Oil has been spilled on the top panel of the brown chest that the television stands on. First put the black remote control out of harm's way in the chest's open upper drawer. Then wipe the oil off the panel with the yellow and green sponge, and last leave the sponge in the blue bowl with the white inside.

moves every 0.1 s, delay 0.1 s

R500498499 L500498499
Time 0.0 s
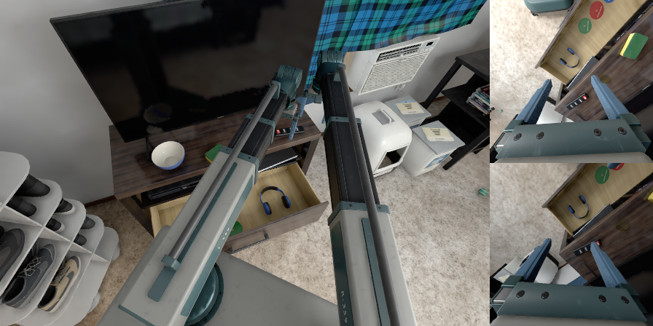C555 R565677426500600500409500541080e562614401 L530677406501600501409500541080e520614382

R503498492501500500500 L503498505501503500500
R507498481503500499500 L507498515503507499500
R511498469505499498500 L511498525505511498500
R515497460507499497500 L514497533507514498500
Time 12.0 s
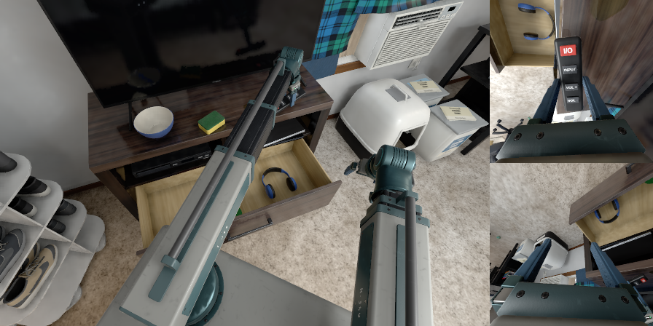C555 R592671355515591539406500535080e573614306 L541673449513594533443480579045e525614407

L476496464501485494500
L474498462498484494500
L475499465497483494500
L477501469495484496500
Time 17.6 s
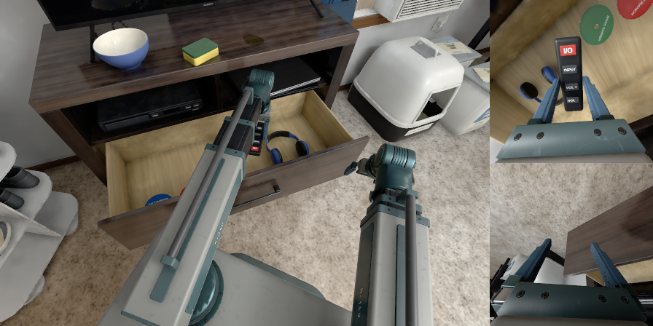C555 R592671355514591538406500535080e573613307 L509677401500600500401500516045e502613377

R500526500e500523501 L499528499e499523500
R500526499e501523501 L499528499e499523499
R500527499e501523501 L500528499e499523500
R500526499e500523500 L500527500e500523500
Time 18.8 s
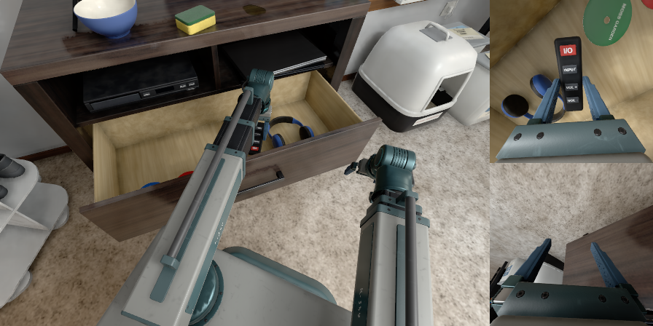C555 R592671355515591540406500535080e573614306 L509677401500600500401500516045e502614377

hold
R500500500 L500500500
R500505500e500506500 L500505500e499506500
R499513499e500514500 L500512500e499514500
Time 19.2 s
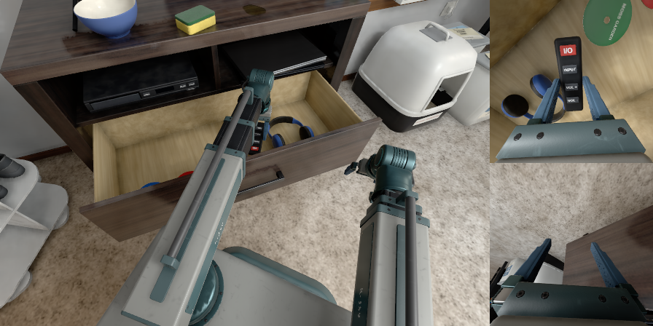C555 R592671355515591540406500535080e573614306 L509677401500600500401499516045e502614377

R499521499e500520501 L500520499e499520500
R500527499e501523503 L500526499e499523500
R500529500e502523504 L500529499e499523500
R500527500e501523502 L500527500e499523500
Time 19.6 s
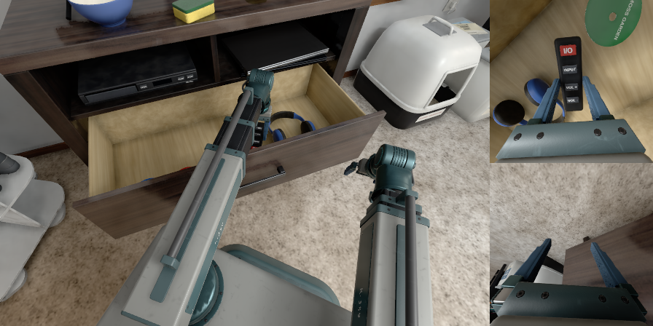C555 R592671355515591538406500535080e573612306 L509677401500600500401500516045e502612377

R500526500e501523501 L500528500e499523500
R500525499e500523500 L500527500e499523500
R500522499e499523497 L499523499e499523500
R500514499e499517497 L499515499e499517500
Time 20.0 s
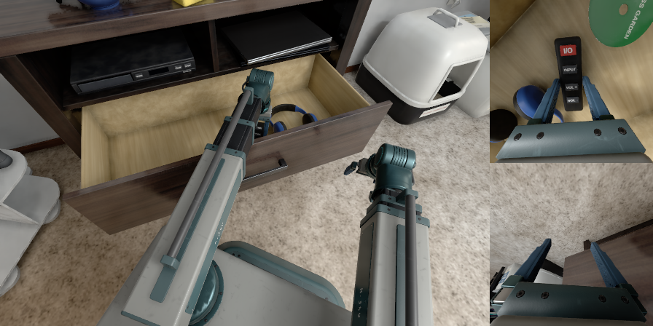C555 R592671355515591538406500535080e573613307 L509677401500600500401500516045e502613377

L500505500
R500498500
hold
hold
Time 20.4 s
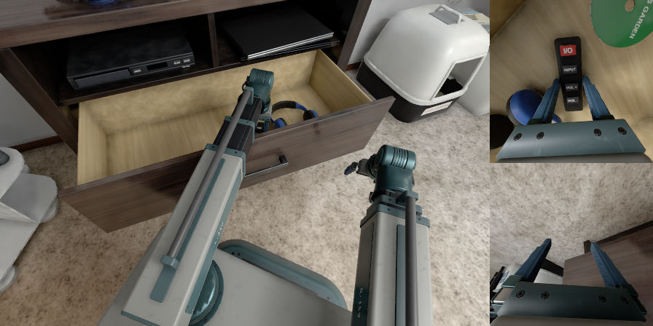C555 R592671355515591540406500535080e573614306 L509677401499600500401499516045e502614377

hold
L500499499500500500517
hold
hold
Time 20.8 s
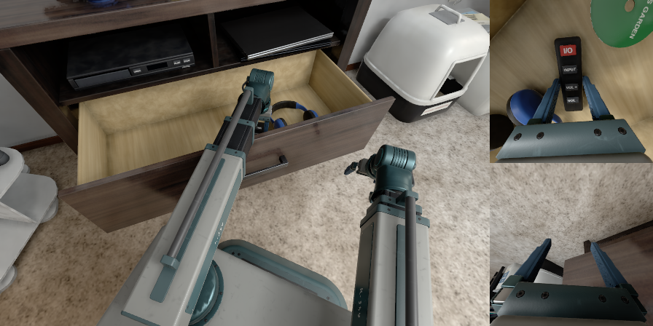C555 R592671355515591540406500535080e573614306 L509677401499600500401499516045e502614377

hold
hold
hold
hold
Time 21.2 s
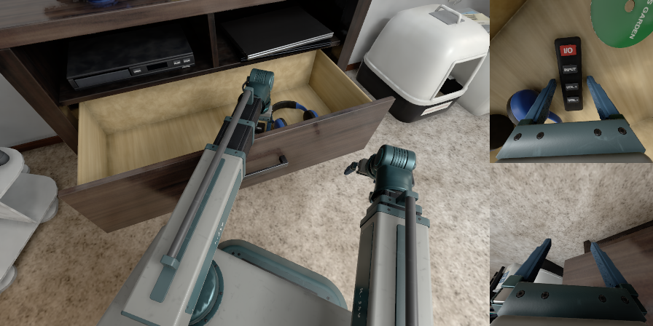C555 R592671355515591540406500535080e573614306 L509677401499600500401499516062e502614377

hold
R500498500 L500498500
R500494500e500496500 L500494500e499496500
R500489499e500491500 L500489500e499491500
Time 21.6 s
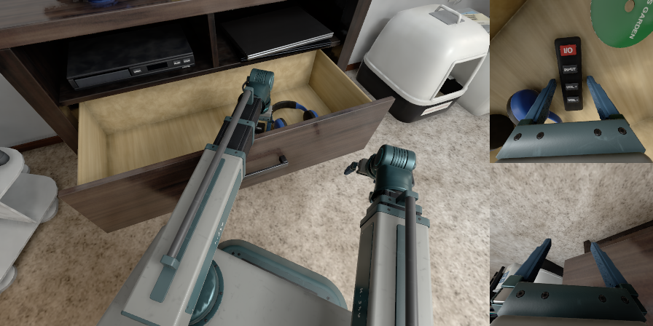C555 R592671355515591540406500535080e573614306 L509677401499600500401499516062e502614377

R500484499e500485500 L499484500e499485500
R500480500e500481500 L499480499e499481499
R500475500e499479499 L500475499e499479499
R499471499e499477497 L500471500e500477500
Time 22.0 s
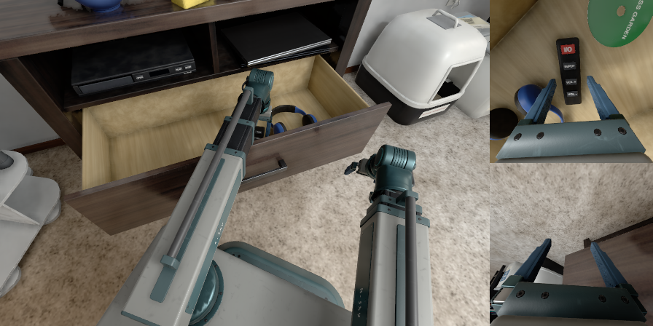C555 R592671355515591540406500535080e573615306 L508677401499600500401499516062e502615377

R499469499e498477495 L500468500e500477500
R500470500e499477497 L500469499e500477500
R500471500e500477499 L500469499e500477499
R500471500e500477499 L500468500e499477500
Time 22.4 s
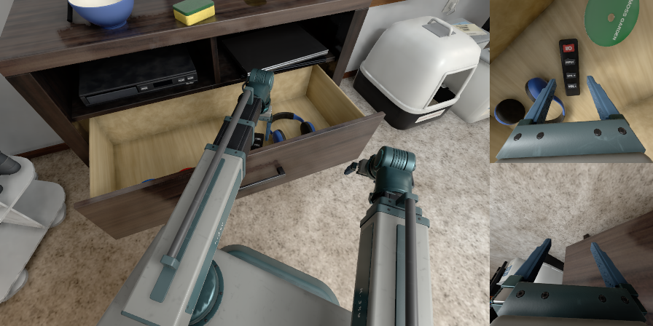C555 R592670355516590541406500535080e573615305 L509677401499600500401499516062e502615377

R500471499e500477499 L500469500e499477500
R500471499e500477499 L500469500e499477500
R500471499e500477499 L500469499e499477499
R500471500e500477500 L500469499e499477499
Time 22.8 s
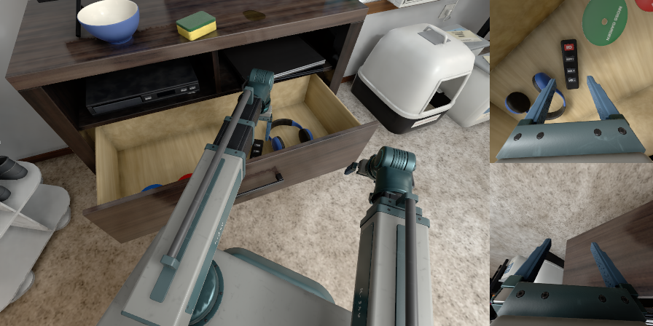C555 R592670355516590541406500535080e573614305 L509677401499600500401499516062e502614377

R500472500e500477500 L500470499e499477499
R500470500e500477499 L500468500e499477500
R500471499e500477499 L500469500e499477500
R500472499e500477499 L500470500e499477500
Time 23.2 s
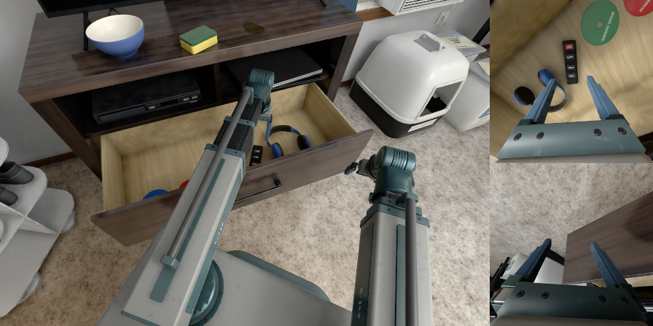C555 R592670355516590541406500535080e573614305 L509677401499600500401499516062e502614377

R500472500e500477500 L500469499e499477499
R499471500e500477500 L500469499e499477499
R499471499e499477498 L500469499e499477499
R500471499e500477499 L500469500e499477500
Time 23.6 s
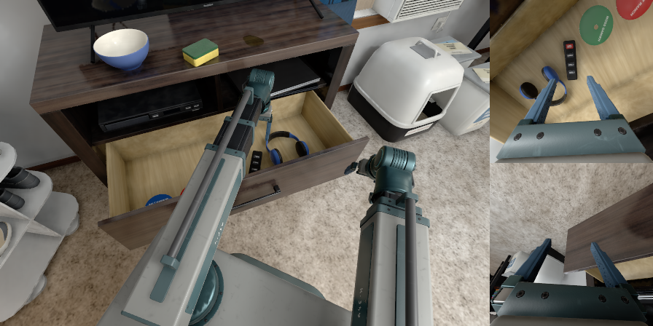C555 R592670355515590541406500535080e573615305 L509677401499600500401499516062e502615377

R500472500e500477500 L500470500e499477500
R500473500e500477500 L499471500e499477500
R500475499e501477502 L499473499e499477499
R500480499e501480502 L500478499e499480499
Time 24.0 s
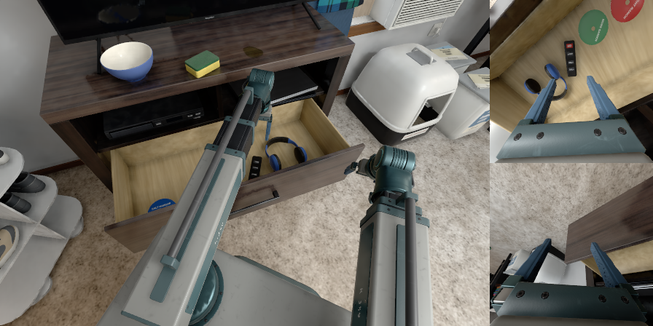C555 R592670355515590540406500535080e573614306 L508677401499600500401499516062e502614377

R500486499e501486502 L500485499e500486499
R500493500e500494501 L500493500e500494500
hold
hold
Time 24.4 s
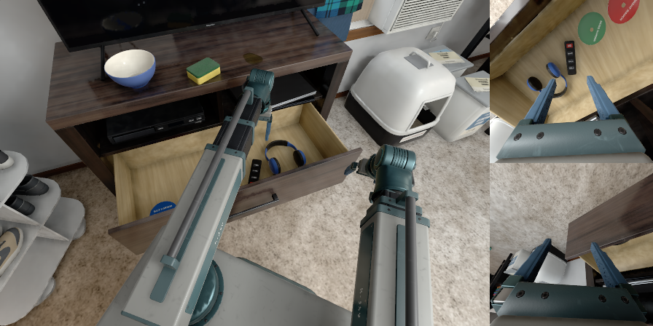C555 R592671355515591540406500535080e573614306 L509677401499600500401499516062e502614377

L500499499
hold
hold
R499497499 L500497499
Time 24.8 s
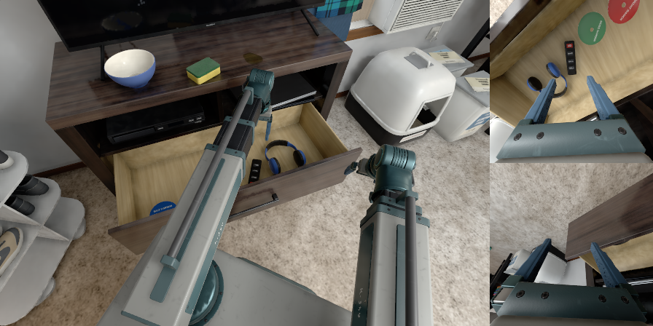C555 R592671355515591540406500535080e573614306 L509677401499600500401499516062e502614377

R499494499e500495500 L500494499e499495500
R500489499e500490500 L500489500e499490500
R500484499e501485500 L500484500e499485500
R500479499e500481500 L499479499e499481500
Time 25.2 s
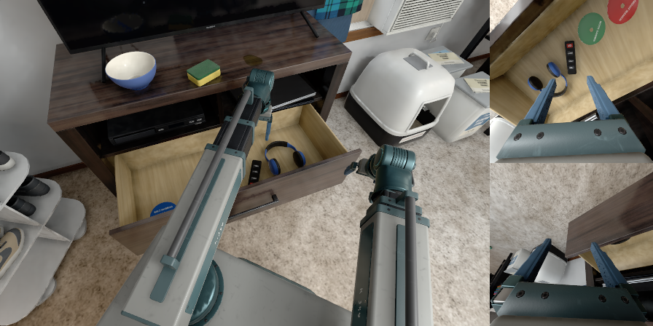C555 R592671355515591540406500535080e573615306 L509677401499600500401500516062e502615377

R500475500e500478499 L499475499e499478499
R500471500e499477497 L500471499e499477500
R500468499e498477495 L500468500e500477500
R500470499e499477497 L500470499e500477500
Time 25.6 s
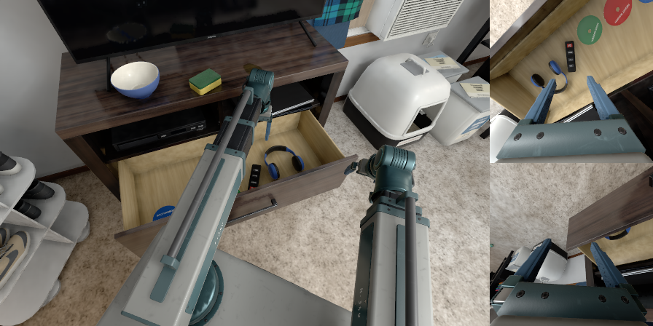C555 R592670355515590541406500535080e573615306 L509677401499600500401499516062e502615377

R500471499e500477499 L500469499e499477500
R500472500e500477500 L500470499e499477500
R499470499e500477499 L500468500e499477500
R499470499e499477499 L500469500e499477500
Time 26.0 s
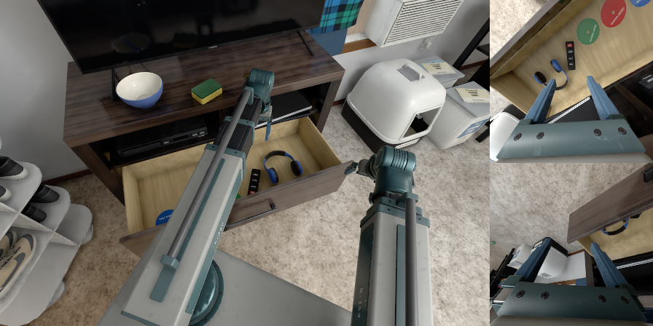C555 R592670355515590541406500535080e573615305 L509677401499600500401499516062e502615377

R500471499e500477499 L500469499e499477500
R500471500e500477500 L500469499e499477499
R500471500e500477500 L500469499e499477499
R500472499e500477500 L500469499e499477500
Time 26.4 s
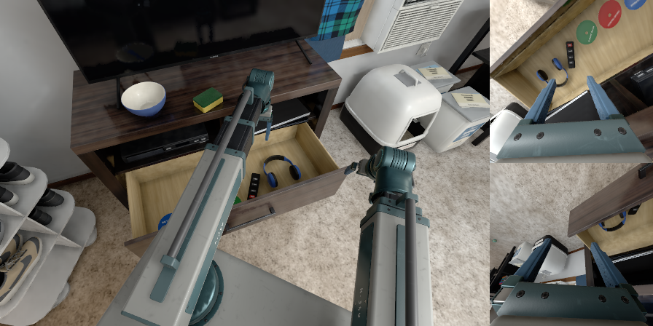C555 R592670355516590541406500535080e573615305 L509677401499600500401499516062e502615377

R500471499e500477499 L499468499e499477500
R500471499e500477499 L499469499e499477500
R499471499e500477499 L500469500e499477500
R500471499e500477499 L500469500e500477500
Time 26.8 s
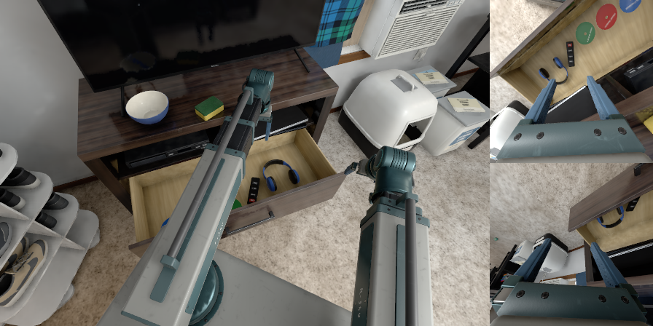C555 R592670355516590541406500535080e573615305 L508677401499600500401499516062e502615377

R500471499e500477499 L500469499e500477500
R500471499e500477500 L500469499e499477499
R499472499e500477500 L500470499e499477499
R499473500e500477501 L500471499e499477500
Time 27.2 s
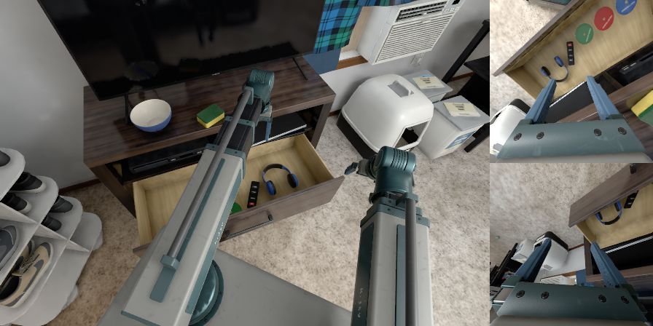C555 R592670355515590541406500535080e573614305 L509677401499600500401499516062e502614377

R500476500e501477503 L500474499e499477499
R500480499e502480503 L500479499e499480500
R500487499e501487501 L500486499e499487500
R500494499e500495500 L499494499
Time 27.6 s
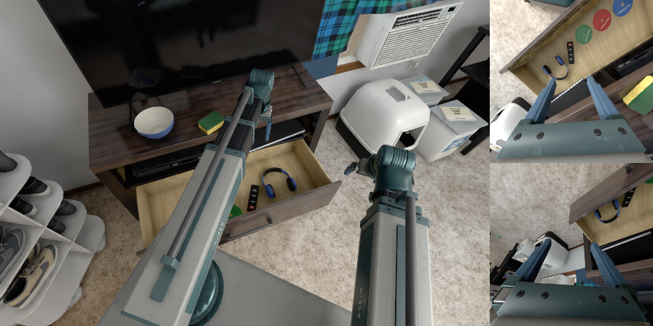C555 R592671355515591540406500535080e573614306 L509677401500600500401500516062e502614377

hold
hold
hold
L491498505502503498518
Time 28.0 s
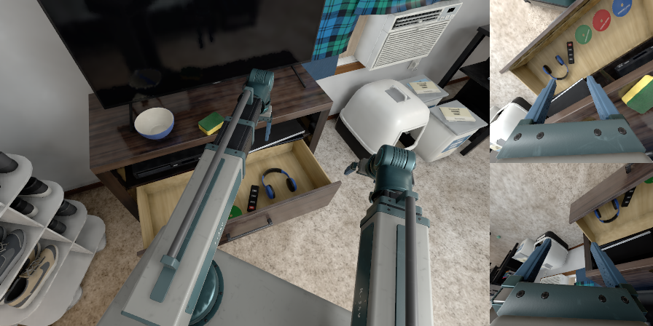C555 R592671355515591540406500535080e573614306 L508677401499600500401499516062e502614377

L481498512504507496500
L471498518506511494500
L466497522508514494500
L463496523509515494500
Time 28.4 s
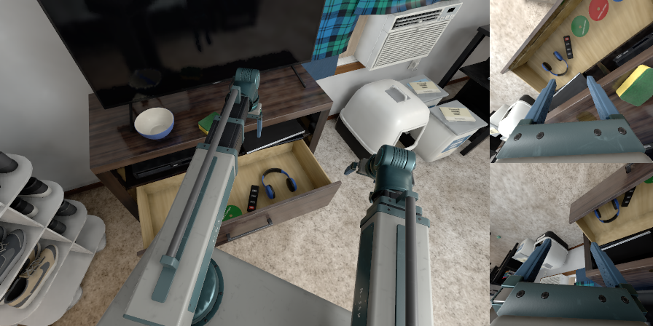C555 R592671355515591540406500535080e573614306 L498676408507599508405505530072e489614379

L463495523509515494500
L463494523510515494500
L463493524510514495500
L463492523511514495500
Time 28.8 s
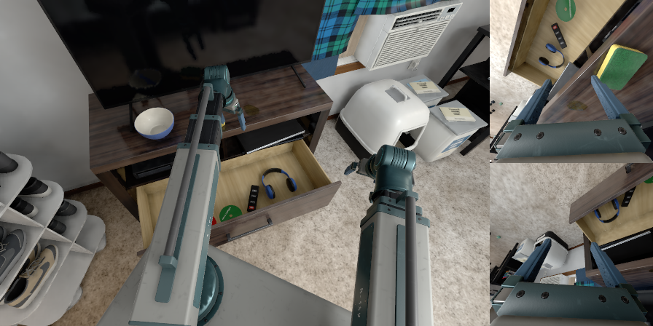C555 R592671355515591540406500535080e573614306 L484675417517597517413507548080e475614381

L463492523511514496500
L465491520511513497500
L469492518509511497500
L478493512507508498500
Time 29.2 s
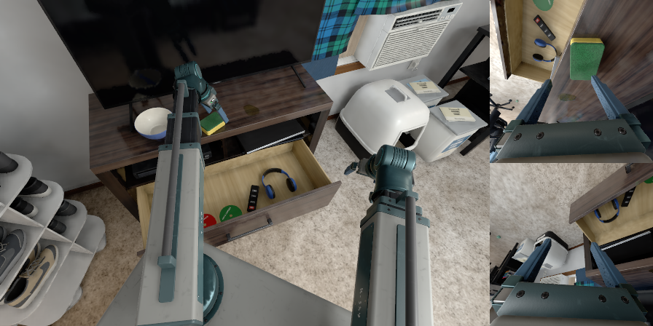C555 R592671355515591540406500535080e573614306 L469672426526592527424502565080e458614384

L487495508505505499500
L494497502
L498498500
hold
